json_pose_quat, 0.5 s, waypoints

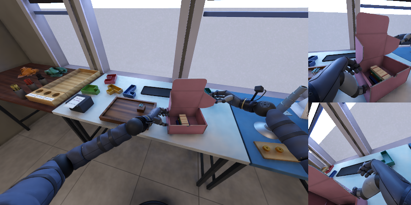R 652 -304 163, 17 92 -34, 98 -18 0, 43, tips 14 18 124, 21 76 126, 4 76 126, -13 77 122, -27 79 109. L 539 -40 85, 21 -66 -72, -95 5 -31, 45, tips 14 -17 124, 21 -77 126, 4 -76 125, -13 -77 121, -27 -79 109. Base. Head 4 41. Camera 133 5 557, 76 5 -65, 6 -100 0
{"right": {"position": [0.652, -0.304, 0.163], "rotation": [0.367, -0.628, -0.527, -0.440], "gripper": 0.043, "thumb": [0.014, 0.018, 0.124], "index": [0.021, 0.076, 0.126], "middle": [0.004, 0.076, 0.126], "ring": [-0.013, 0.077, 0.122], "little": [-0.027, 0.079, 0.109]}, "left": {"position": [0.539, -0.040, 0.085], "rotation": [0.145, 0.598, -0.710, 0.344], "gripper": 0.045, "thumb": [0.014, -0.017, 0.124], "index": [0.021, -0.077, 0.126], "middle": [0.004, -0.076, 0.125], "ring": [-0.013, -0.077, 0.121], "little": [-0.027, -0.079, 0.109]}, "base": [0.000, 0.000, 0.000], "head": [0.062, 0.713]}

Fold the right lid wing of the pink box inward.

{"right": {"position": [0.634, -0.258, 0.161], "rotation": [0.401, -0.584, -0.573, -0.411], "gripper": 0.045, "thumb": [0.017, 0.016, 0.125], "index": [0.020, 0.076, 0.126], "ring": [-0.013, 0.078, 0.122]}, "left": {"position": [0.540, -0.041, 0.079], "rotation": [0.149, 0.605, -0.706, 0.336], "gripper": 0.043, "thumb": [0.016, -0.018, 0.125], "index": [0.020, -0.074, 0.126], "middle": [0.004, -0.077, 0.125]}, "base": [0.000, 0.000, 0.001], "head": [0.077, 0.720]}
